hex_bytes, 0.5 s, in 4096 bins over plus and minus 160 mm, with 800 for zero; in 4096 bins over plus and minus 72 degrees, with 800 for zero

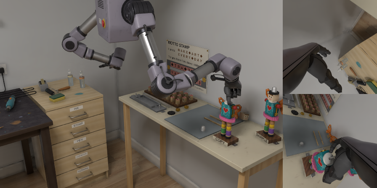R 414 639 1456, 5 99 -15, 31 13 94, 28, tips 15 16 109, 23 74 109, 5 44 65, -12 42 58, -28 40 52. L -261 631 2127, -84 42 33, -45 -24 -86, 96, tips 15 12 123, 26 -105 124, 5 -106 125, -16 -106 122, -40 -102 103. Base. Camera 1643, -1 37 93, 100 3 0

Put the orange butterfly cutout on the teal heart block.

8077FB5A3800800800AB18008008008007FA80D8007FB84E8027F38428067EB83D800800800800800800000800800800800800800800800800800800800800800800800800800
